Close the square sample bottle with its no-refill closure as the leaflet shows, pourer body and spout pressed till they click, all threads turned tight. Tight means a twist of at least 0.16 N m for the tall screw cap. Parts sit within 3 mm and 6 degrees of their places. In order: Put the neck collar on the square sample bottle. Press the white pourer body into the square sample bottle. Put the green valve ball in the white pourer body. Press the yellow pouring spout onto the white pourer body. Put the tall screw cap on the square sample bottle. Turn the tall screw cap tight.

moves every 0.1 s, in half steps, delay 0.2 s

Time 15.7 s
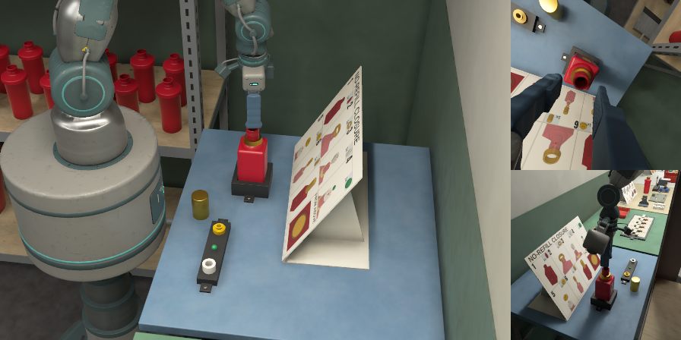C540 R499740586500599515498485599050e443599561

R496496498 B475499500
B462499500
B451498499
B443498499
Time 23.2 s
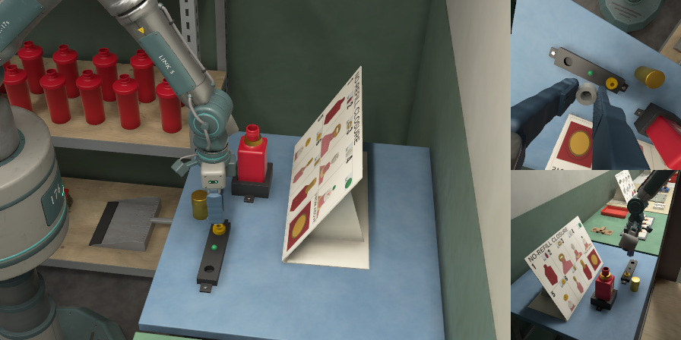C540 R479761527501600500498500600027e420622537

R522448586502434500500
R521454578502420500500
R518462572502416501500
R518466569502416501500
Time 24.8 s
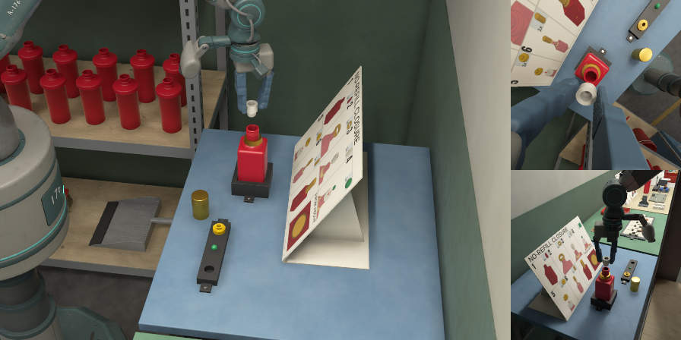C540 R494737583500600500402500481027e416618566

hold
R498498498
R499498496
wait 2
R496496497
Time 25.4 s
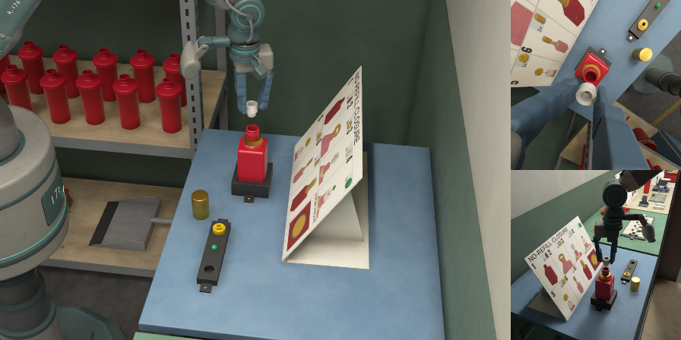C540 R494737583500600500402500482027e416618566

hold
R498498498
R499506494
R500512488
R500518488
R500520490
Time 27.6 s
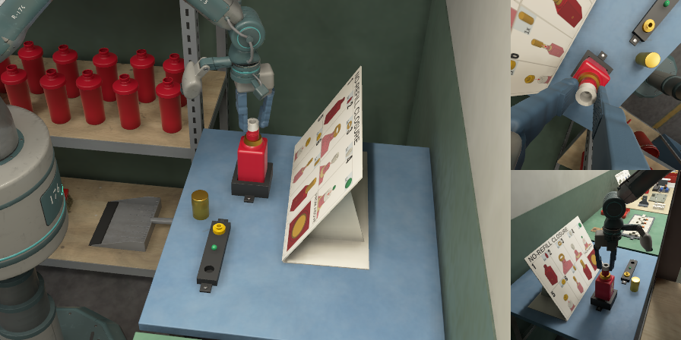C540 R495748580500600500402500481028e422623565

R498500500
R498494500500500500500
R498492500
R498490500
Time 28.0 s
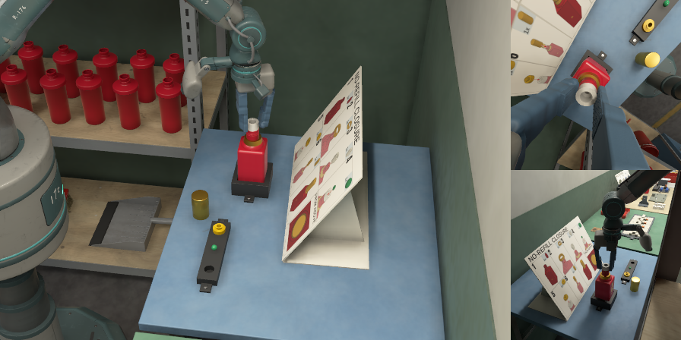C540 R495748580499600500402500481027e422623565

hold
hold
R496494497
R498498498500500498510
R498498498500500500509
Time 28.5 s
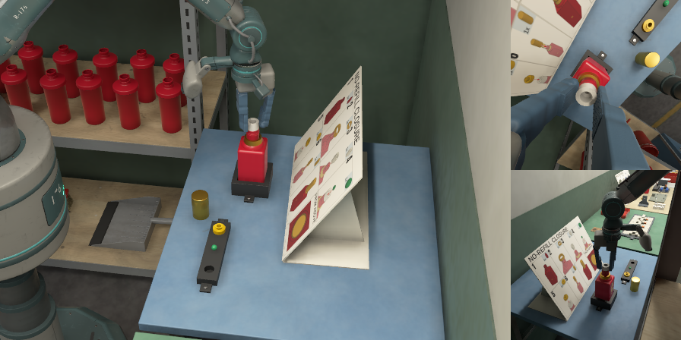C540 R495748580499600500402499481027e421623565

hold
hold
R498498500500500498500
R496496499
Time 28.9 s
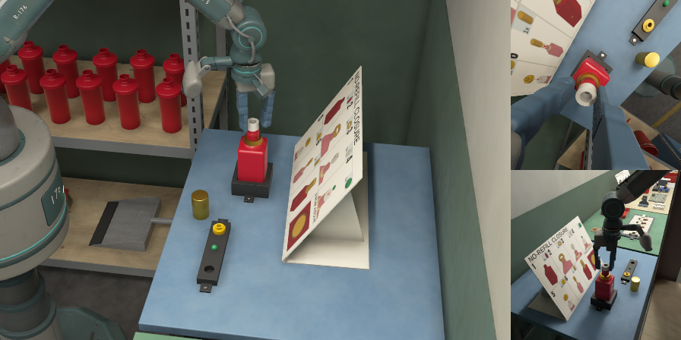C540 R495748580499600500402499481036e421623565

R494490499
R494466497
R495444495
R490444478500500502500
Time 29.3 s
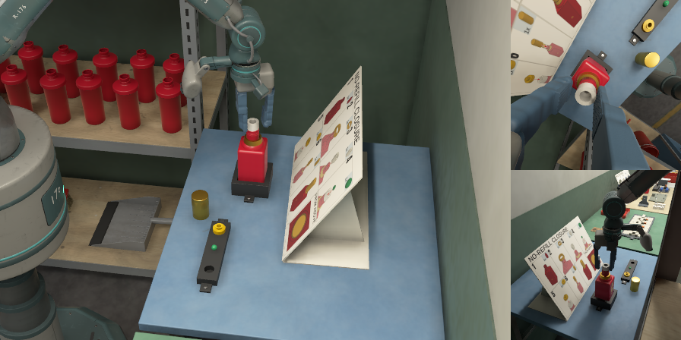C540 R495747580500600500402500481036e421622565

R484464456499500506500
R477496430498500510500
R470522417498500512500
R469540413498500514500
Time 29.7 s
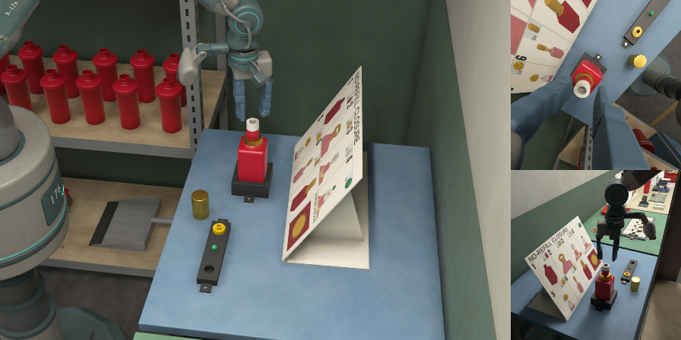C540 R493737575498600500402498481036e416618562

R470546416497500516484
R471550418495500515500
R472554421496500516500
R471556423495500518500
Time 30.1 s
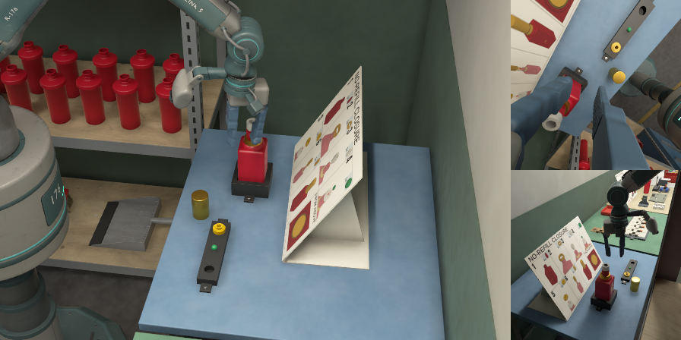C540 R487745557488599499402488481035e420620555

R474558426496500518500
R475562428496500516500
R473566433496500514500
R475568435495500514500
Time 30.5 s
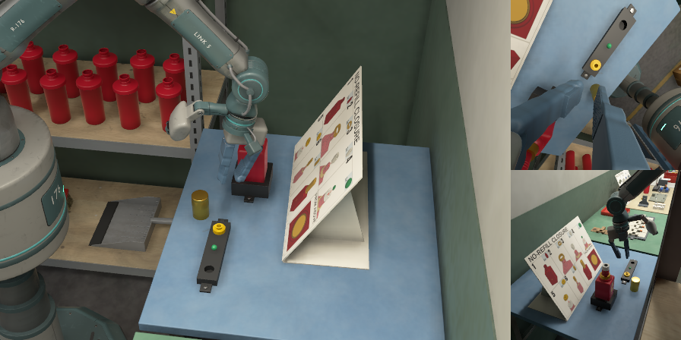C540 R482758541476597496405476481020e427628547

R478568440495500512500
R482562450497500510500
R485550461498500506500
R490534475498500504500
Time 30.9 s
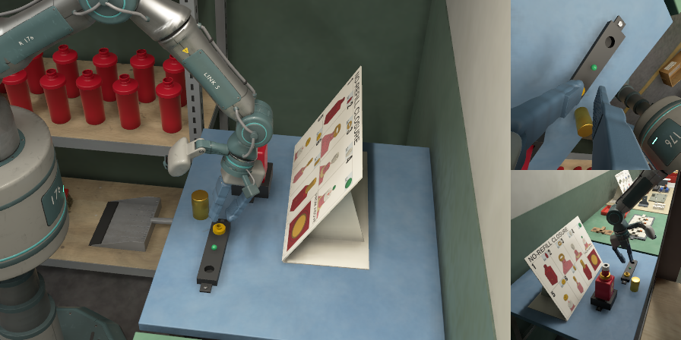C540 R477773526466594494408465482020e435640539

R493522485
R496510494
hold
hold
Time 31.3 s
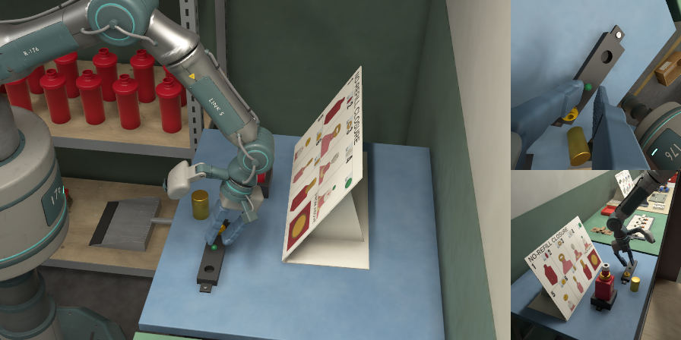C540 R475782520462592494409461483020e439648535

hold
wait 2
R500496504
hold
hold
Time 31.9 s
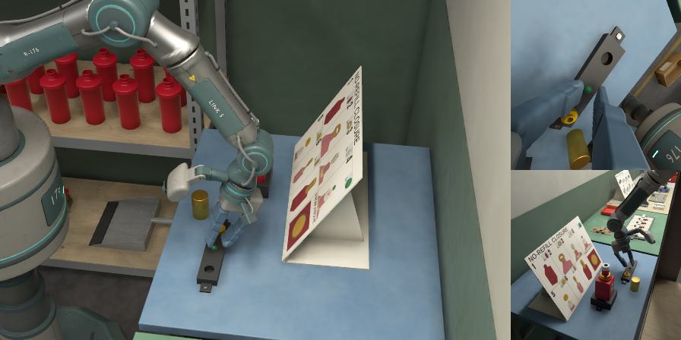C540 R475782520462592493409462483020e439648535

R498498502
hold
R496500502
R490508501
R484516499
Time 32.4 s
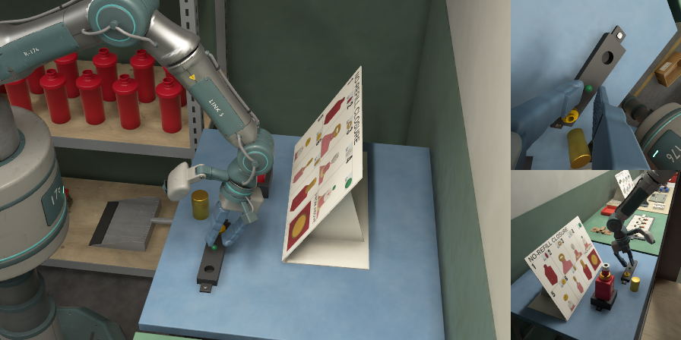C540 R475782520462592493409462483020e439648535

R486518499
R490514499
R496514500
R498512502
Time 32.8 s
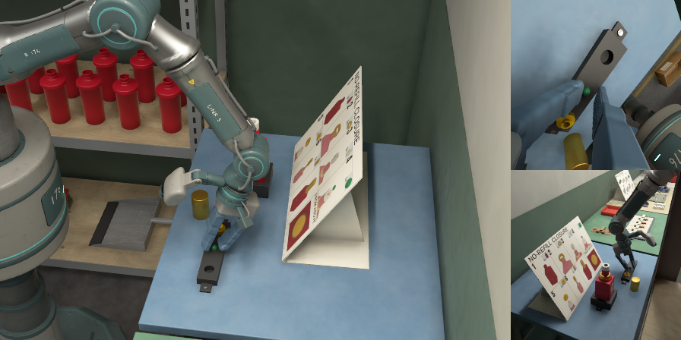C540 R472786520462592493409462483020e439649535

R498510502
R496510502
R494510502500500502490
hold
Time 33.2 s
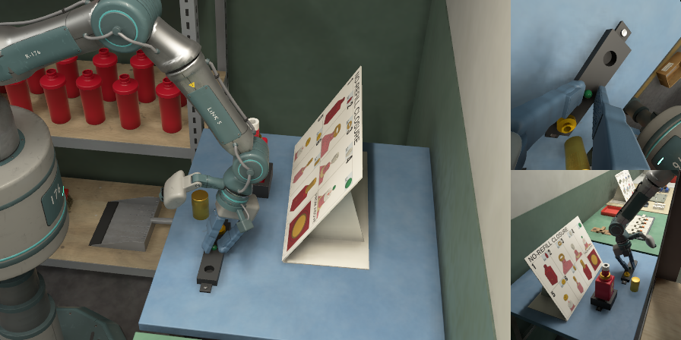C540 R473787520463593493409463483018e440650534

hold
hold
hold
R492502499500500500497
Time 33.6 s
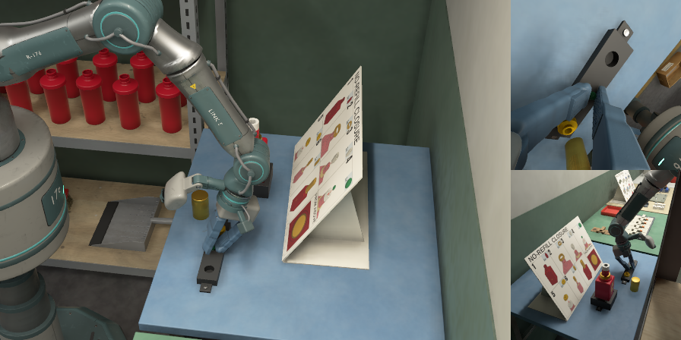C540 R473788520463593493409462483009e440651534

hold
hold
hold
R496494502
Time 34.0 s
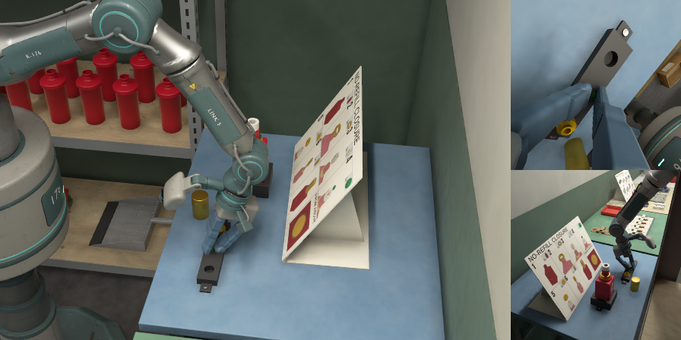C540 R473788520463593493409462483009e440651534

R496482502500498502500
R498462504498494502500
R501444512498488500500
R508424527500480500500
R511412542500472500500
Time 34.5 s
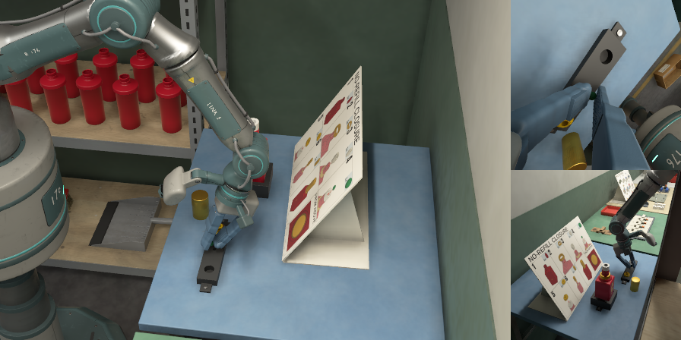C540 R472783520462592492410461480009e439648535

R516416551500466500500
R518426557500466500500
R520436560499466502500
R519440558499464502500
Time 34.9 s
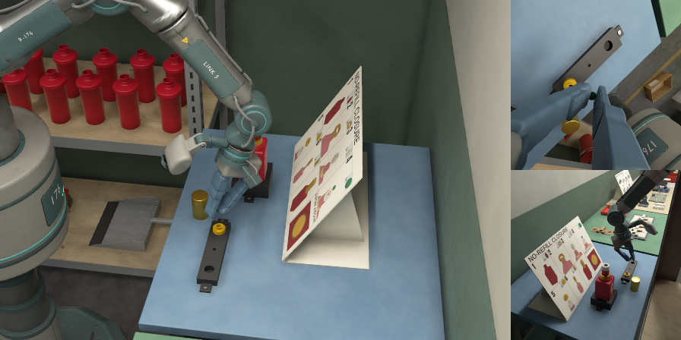C540 R476766529466593484416462461009e433636543

R520446559500464500500
R520450560500466500500
R519452564500466500500
R521454567502466501500
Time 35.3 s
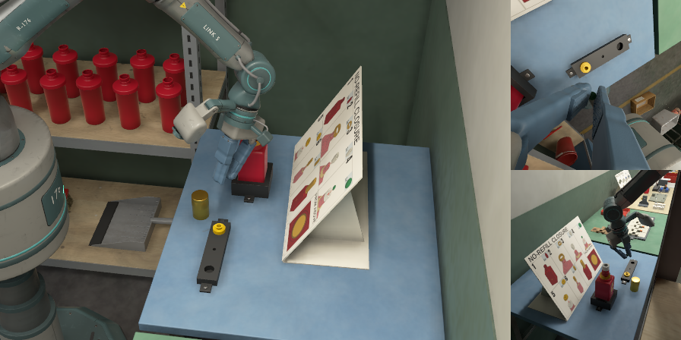C540 R480754542471592475430462440009e429630554

R524456569500464500500
R525458573500464500500
R527460582500466500500
R530462584500468500500
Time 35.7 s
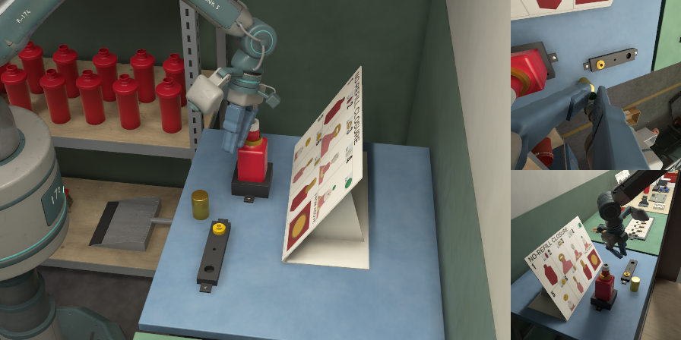C540 R486744557478592468448461424009e425626563

R526472577502474499500
R521482563502482499500
R513490543502488499500
R508496528500494500500
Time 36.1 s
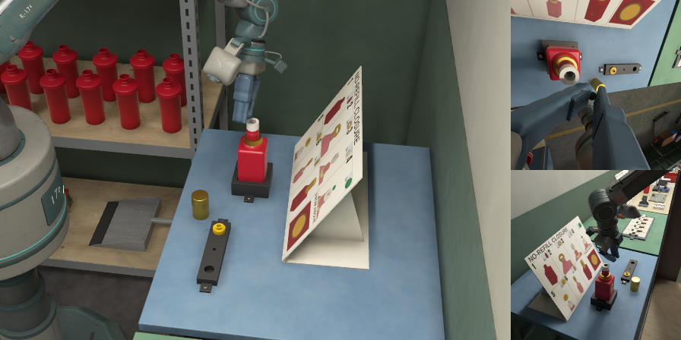C540 R492738575486592464466461414009e423626573

R504496512
hold
R496498497502500499500
R496498497
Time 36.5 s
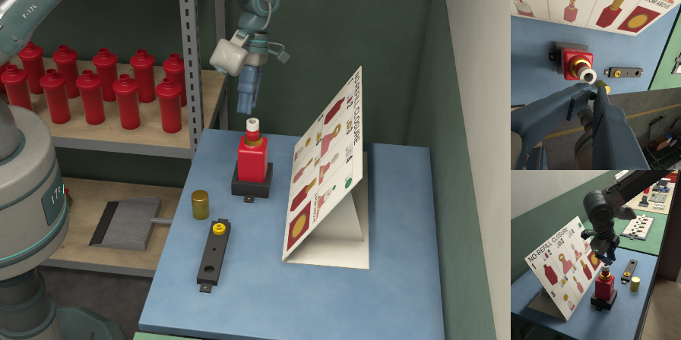C540 R494737580487592463470461413009e424628577

R499498498
R506504495
R513512491
R515518490
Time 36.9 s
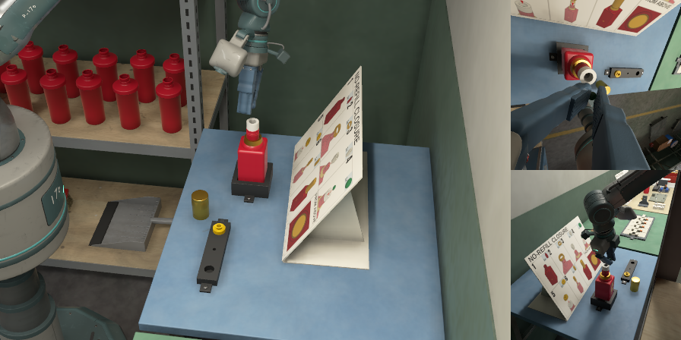C540 R494737580487592464469462413009e423628577

R512518492
R506514495
R503510496
R499506498
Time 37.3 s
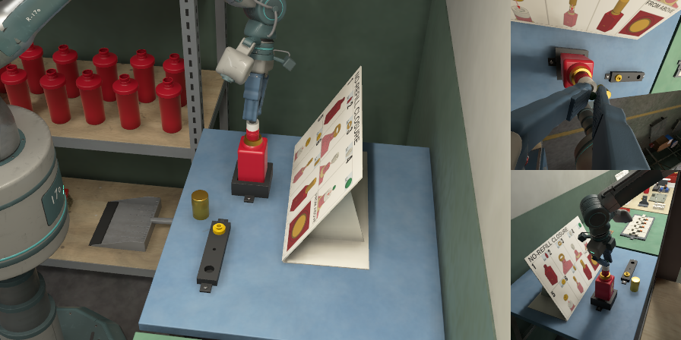C540 R497742579487592464470462413009e426632576

R497504499
hold
hold
hold
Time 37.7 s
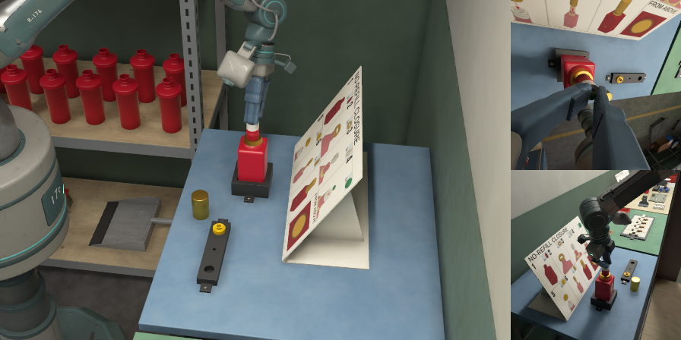C540 R497743579487592464469462413009e427633577

hold
R498498496
R497498495
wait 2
R496496497
hold
R498496496500500500505
hold
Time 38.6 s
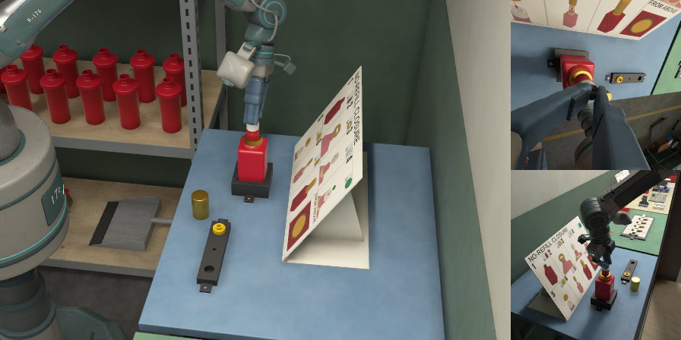C540 R497743578487592464469462413009e427633576

hold
R497498499
hold
R496494497
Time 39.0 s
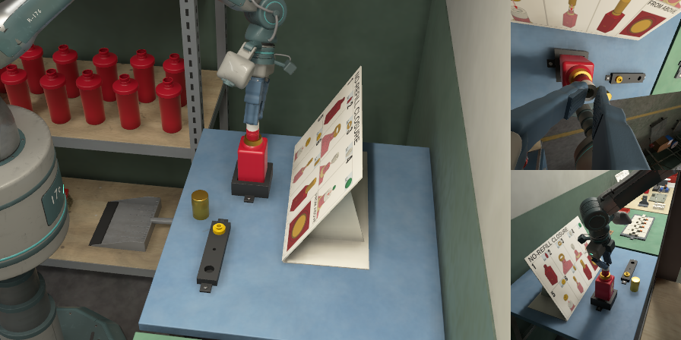C540 R497743578487592464470462413014e427633576

R496490496
R497482495
R497472495500500500524
R493464486502500499500
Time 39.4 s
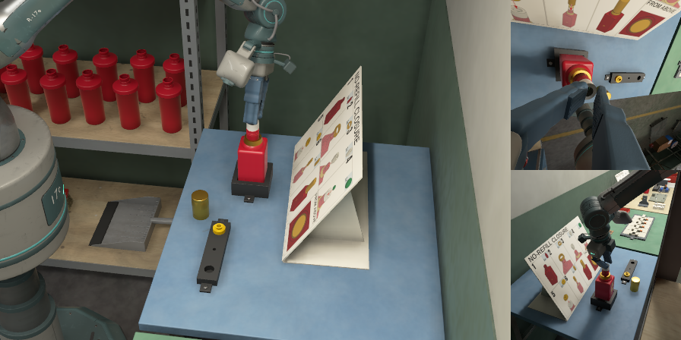C540 R497742578487592464470462413014e427632576

R486464471
R474472443505500497500
R462484418508500498500
R457502405508500498500
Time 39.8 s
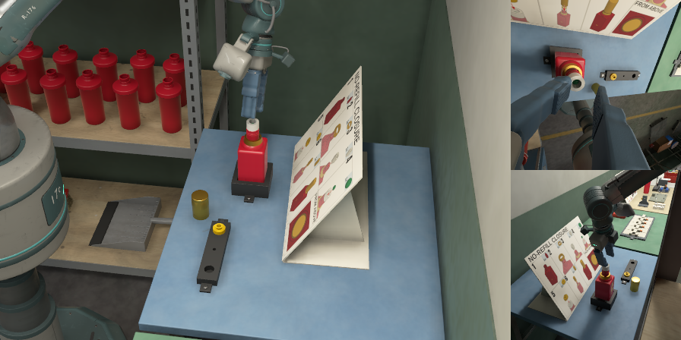C540 R495736574488593465469463412038e424628574

R459520409508500498500
R462536414509500496500
R464546418509500496500
R465558424509500496500
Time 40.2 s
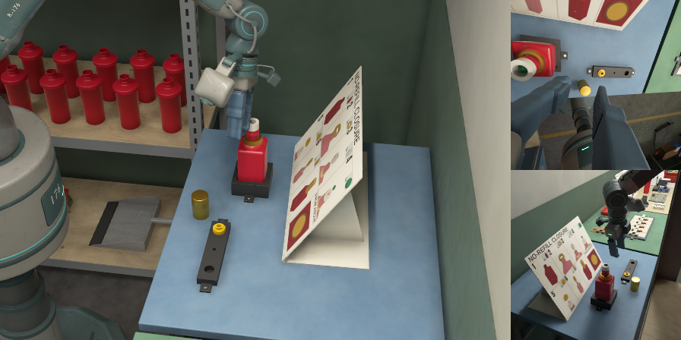C540 R487738554490595471469470410038e418619563

R468568433509500496500
R472576442509500496500
R477582451509500496500
R482590462509500496500
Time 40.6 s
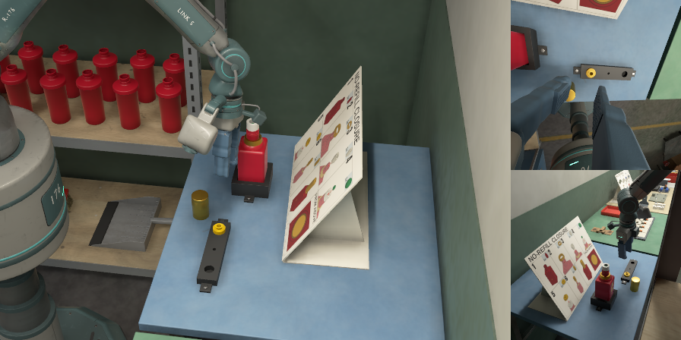C540 R481752538493597479468477408038e418619553

R486592473507500497500
R491582484506500498500
R494566492504498498500
R497544497
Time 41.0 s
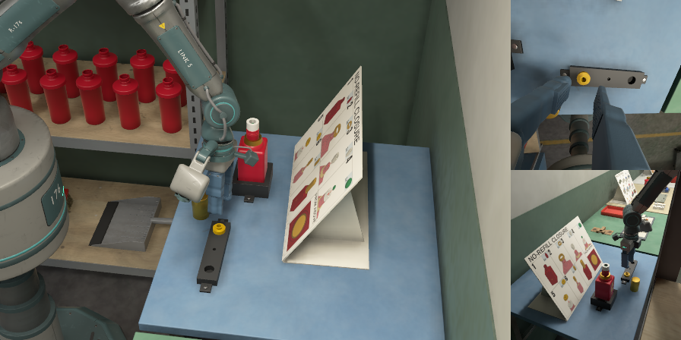C540 R477772531494599485467484407038e426627545

R498528501501500497500
R498512501
hold
hold
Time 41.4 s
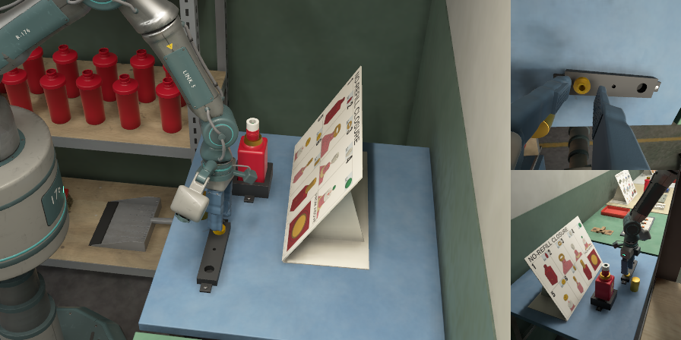C540 R477781530495599487468486406038e431634543

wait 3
R499498503
R500498504
hold
hold
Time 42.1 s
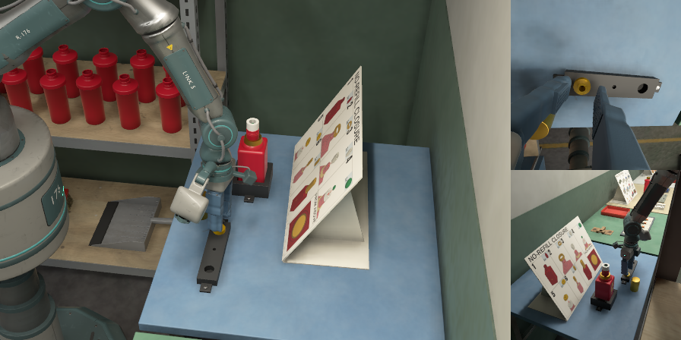C540 R477781530495599487468486406038e432634543

hold
R499506503
R497514503
R497520503
R499520503
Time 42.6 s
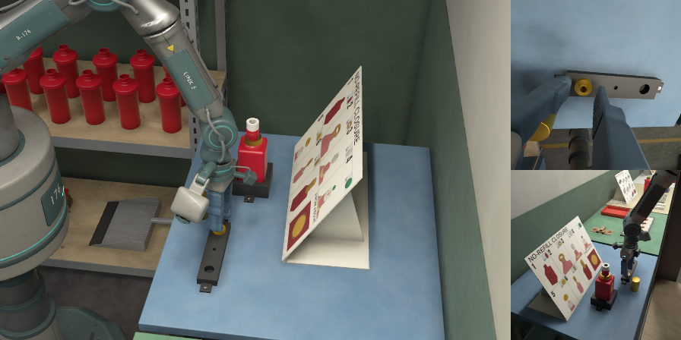C540 R477783531495599487468486406038e432635544

R499518503
R498514501500500500494
R499508503
R500504504
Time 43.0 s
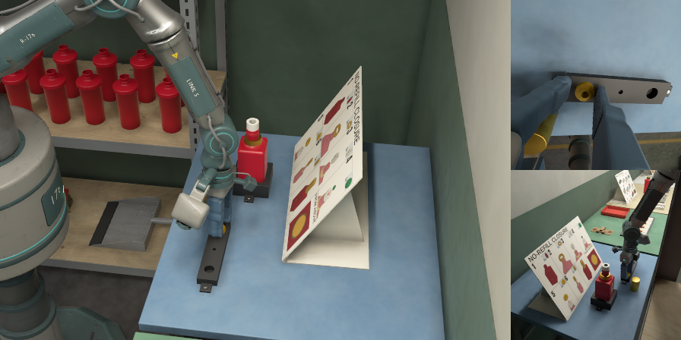C540 R477787531495599487468486406038e434638544

R499502503500500500489
hold
hold
hold
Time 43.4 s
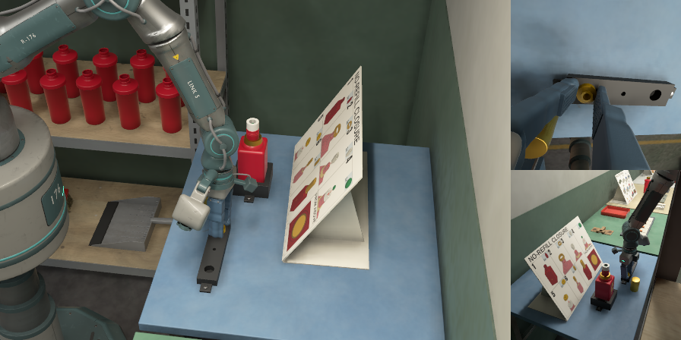C540 R477788532495599487468486406027e435639544

R498500501500500500493
R498500501500500500504
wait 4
R498494501
R498488501
R496476501
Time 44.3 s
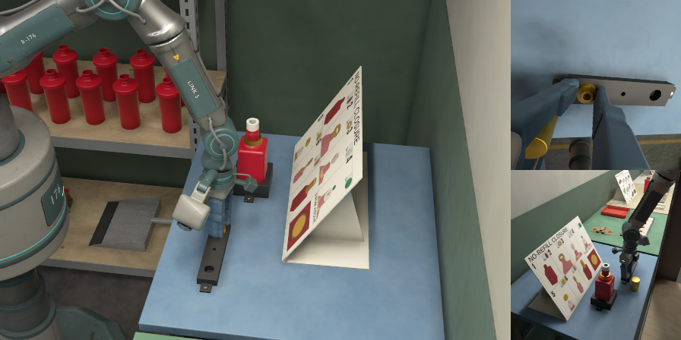C540 R477788532495599487468486406027e435639544

R498464505
R504450516
R508440527
R513428538
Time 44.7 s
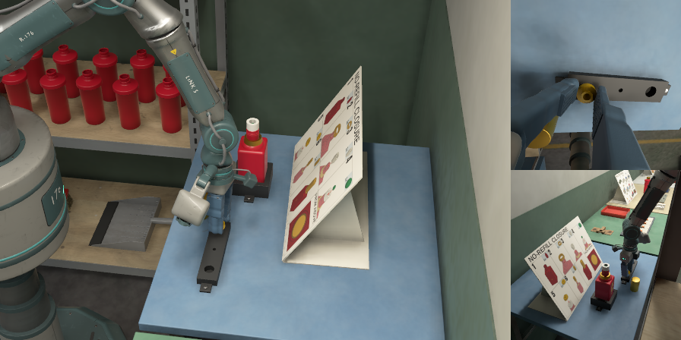C540 R477784532495599487468486406027e433636544

R515418548
R517414554
R518416557
R519420559
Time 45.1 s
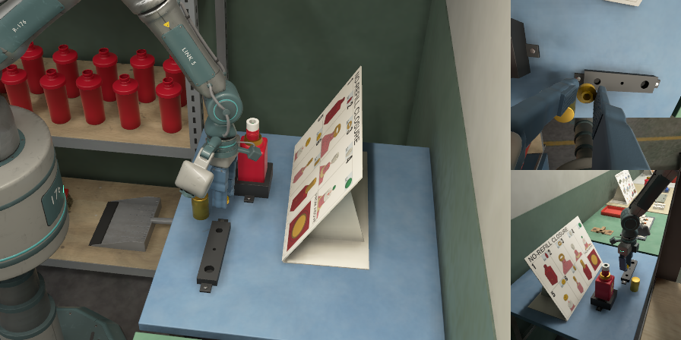C540 R480769540496599487468486406027e426627550

R520422561
R521424563500500500500
R523426564
R524432570
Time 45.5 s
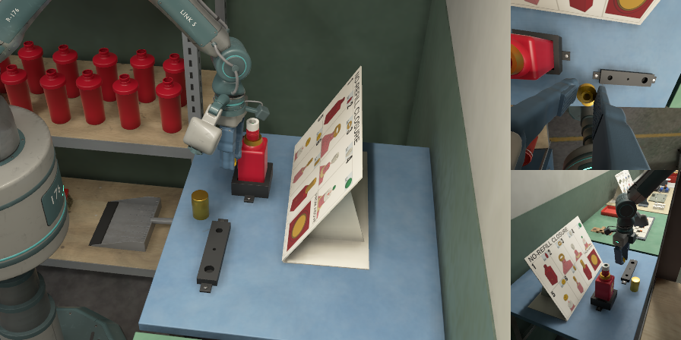C540 R485752553495599487468486406027e419620556

R524440572
R522460567
R520478556
R514494542
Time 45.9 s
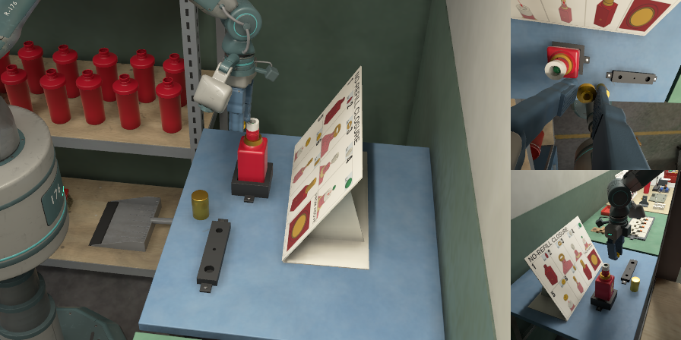C540 R490737568495599486468486406027e416617563

R509500527
R503500512
R499498503
hold
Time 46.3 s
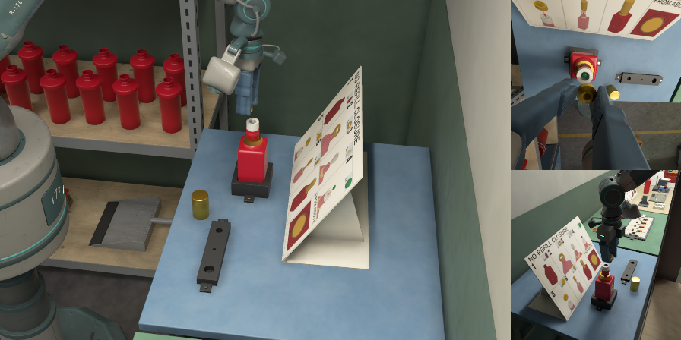C540 R494735578495599487468486406027e417620567

hold
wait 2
R497498497
R498498494
hold
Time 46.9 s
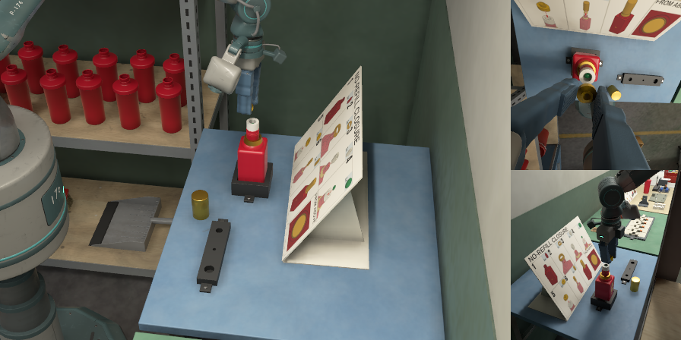C540 R494735578495599487468486406027e417620568

hold
hold
R504504499
R512512497
R514518497
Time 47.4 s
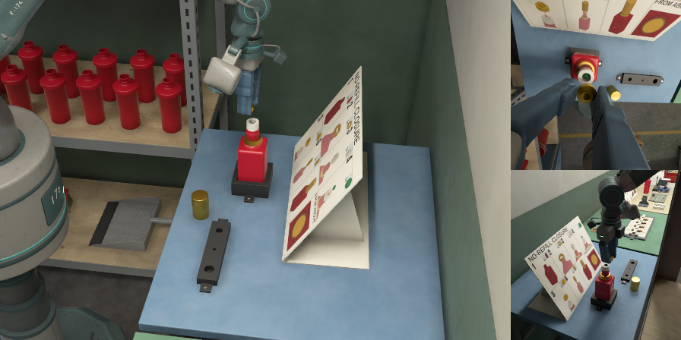C540 R494735578495599487468486406027e417620567

R512518497
R506516498
R501512497
R497512499
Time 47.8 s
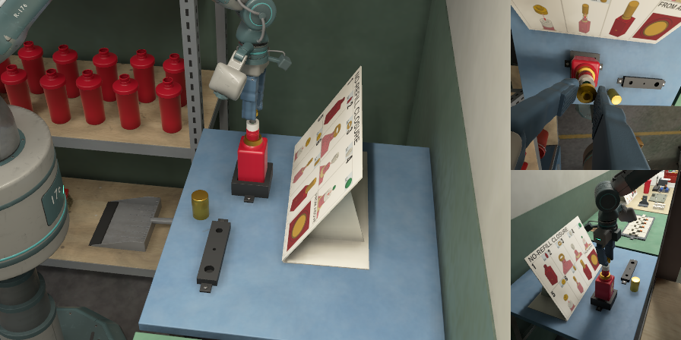C540 R497739577495599487468486406027e421623568

R497512499
R497514499
R497514499
R497512499
